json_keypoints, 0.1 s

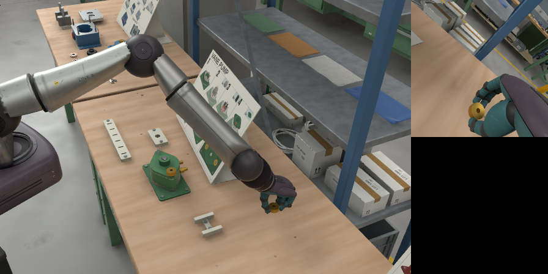R 539 -455 78, 1 0 -100, 94 -34 1, 23, tips 15 27 124, 23 65 125, 6 65 125, -10 41 57, -22 41 52. Base. Camera -226 -866 927, 61 53 -59, 66 -75 1
{"arm": {"points": [537.5, -454.1, 198.4, 518.3, -447.2, 78.2, 558.7, -461.9, 78.5], "thumb": [15.2, 26.7, 124.1], "index": [23.2, 64.8, 124.9], "middle": [5.8, 64.5, 125.2], "ring": [-9.8, 40.9, 56.9], "little": [-21.6, 40.9, 51.5]}, "base": [0.0, 0.0, 0.000]}

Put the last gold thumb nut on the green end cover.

{"arm": {"points": [515.1, -387.9, 216.9, 501.8, -383.1, 97.0, 528.3, -392.6, 96.9], "thumb": [16.2, 39.0, 121.0], "index": [22.4, 59.0, 123.5], "middle": [5.8, 58.5, 122.9], "ring": [-9.8, 41.8, 56.4], "little": [-21.1, 40.5, 51.6]}, "base": [-0.1, 0.1, 0.000]}
